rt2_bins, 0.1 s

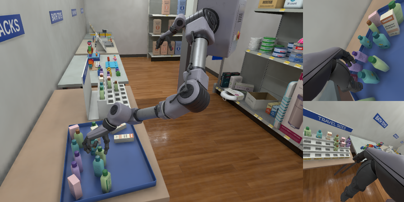R 432 -248 468, 0 0 -100, 100 0 0, 96, tips 15 -12 123, 26 105 124, 5 106 125, -16 106 122, -40 102 103. L 322 608 151, -9 24 -97, -93 -37 -1, 61, tips 15 -8 124, 24 -85 125, 5 -85 126, -11 -40 66, -27 -37 59. Base. Camera -216 1072 742, 44 -78 -44, -86 -50 3

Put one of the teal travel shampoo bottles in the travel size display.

0 128 128 128 128 128 128 0 128 128 128 128 128 128 128 128 128 128 128 128 128 128 128 128 129 127 128 127 128 93 128 128 128 128 128 128 128 128 128 128 128 128 128 128 128 128 128 128
